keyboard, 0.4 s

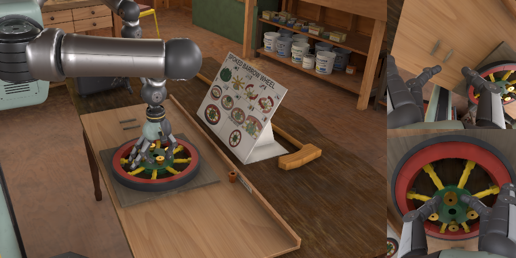R -115 747 1122, 3 100 -1, -92 2 -39, 36, tips 0 -28 145, 23 96 135, 0 25 146, -23 92 137. L -226 662 1455, 0 100 -1, 81 -1 -59, 40, tips 0 29 145, 23 -103 129, 0 -28 146, -23 -103 129. Base. Camera 1587, 0 49 87, 100 0 0

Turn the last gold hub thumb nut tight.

R> a22 r2 w10 index 0 2 -2 ring 0 5 -4
